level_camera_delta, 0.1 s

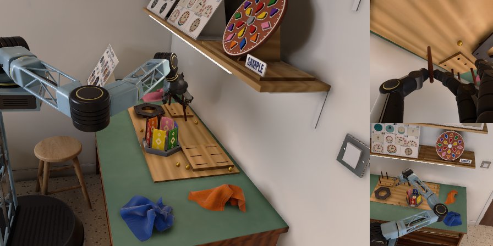R 57 576 1386, 36 82 45, -82 5 57, 5, tips 0 -16 175, 30 98 176, 0 12 177, -30 95 176. Base. Camera 748, 5 45 89, 99 -12 0

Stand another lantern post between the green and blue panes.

R514490446495487500495t500515494i500500500m500477489r500500500 B500500500
